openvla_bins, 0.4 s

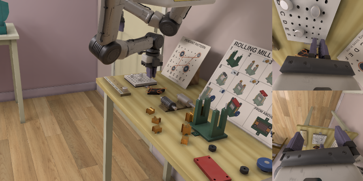R -122 -334 1582, -6 92 39, 69 -25 68, 94. L 75 -81 1447, -6 92 39, 90 -12 42, 10. Base. Camera 1342, 6 -92 -39

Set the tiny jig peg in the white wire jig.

128 128 128 128 128 128 255 127 137 132 128 128 128 0 128 128 128
